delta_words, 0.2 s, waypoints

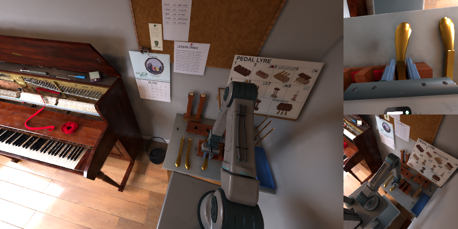R 256 872 341, -5 98 -21, -98 0 22, 28. Base. Camera 921, 0 76 65, 100 0 0

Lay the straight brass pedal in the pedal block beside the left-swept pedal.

R up 14 near 2 B500500500
